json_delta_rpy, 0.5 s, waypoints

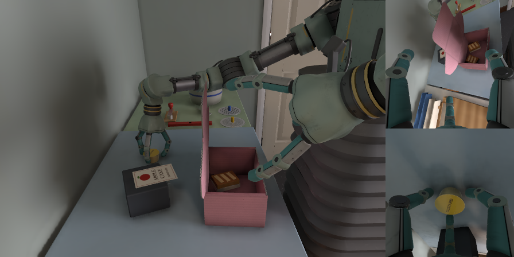R 652 -176 22, 11 17 -98, -83 56 0, 71, tips 0 -44 146, 37 21 146, -37 22 147. L 366 232 322, 48 -67 -56, -86 -50 -15, 142, tips 0 82 147, 71 -41 147, -71 -41 147. Base. Camera 466 610 509, 4 -90 -44, -100 -2 -5

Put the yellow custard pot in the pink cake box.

{"right": {"position": {"x": 0.0, "y": 0.5, "z": -2.7}, "rotation": {"roll": 0.1, "pitch": -0.1, "yaw": -0.1}, "grip": 0.34, "thumb": {"thumb_x": 0.0, "thumb_y": 12.5, "thumb_z": 0.0}, "index": {"index_x": -9.7, "index_y": -5.7, "index_z": 1.0}, "middle": {"middle_x": 10.4, "middle_y": -6.2, "middle_z": 0.0}}, "left": {"position": {"x": 1.0, "y": -0.2, "z": -0.2}}, "base": {"forward": 0.1, "left": 0.0, "turn_left": 0.0}}
